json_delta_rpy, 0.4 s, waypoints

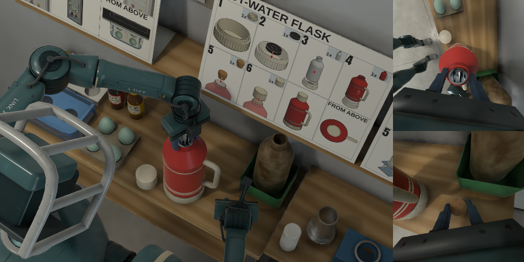R 511 -187 35, 55 25 -80, 44 -90 1, 36. L 501 -32 256, 0 1 -100, 90 -44 0, 50. Base. Camera -223 -440 1665, 46 24 -85, 50 -87 3

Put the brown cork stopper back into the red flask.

{"right": {"position": {"x": -1.1, "y": 0.1, "z": 23.0}, "rotation": {"roll": -0.1, "pitch": -0.1, "yaw": 0.0}, "grip": 0.23}, "left": {"position": {"x": 0.2, "y": -0.1, "z": -17.1}, "rotation": {"roll": 0.0, "pitch": 0.0, "yaw": -2.0}, "grip": 0.35}, "base": {"forward": 1.0, "left": -0.7, "turn_left": 0.0}}
